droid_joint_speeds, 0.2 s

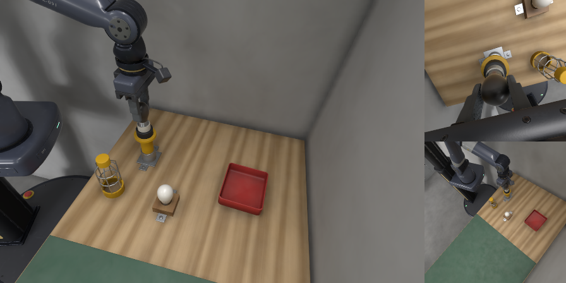R joints 8 26 83 0 70 -171, 497 -62 187, 0 0 -100, -30 -95 0, 38. Torso joints 459. Camera 614 -573 604, 10 69 -72, 99 -7 7

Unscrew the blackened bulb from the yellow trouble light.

[0.00, 0.00, 0.00, 0.00, 0.00, -0.02, 0.55, 0.000]
